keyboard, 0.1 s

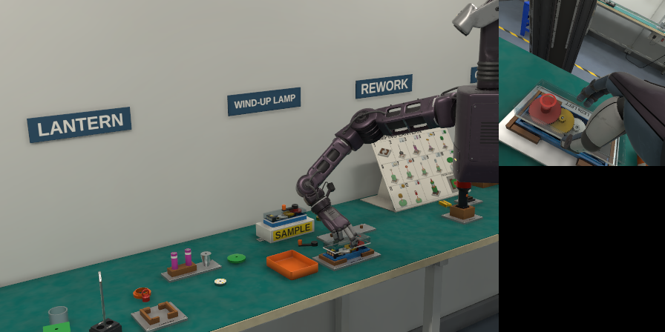R 269 678 1682, 29 94 18, 53 0 -85, 51, tips 13 8 105, 20 71 105, 5 71 105, -9 35 47, -18 34 43. Base. Camera 737, -1 25 97, 100 3 0

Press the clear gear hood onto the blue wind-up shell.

> f2 x15
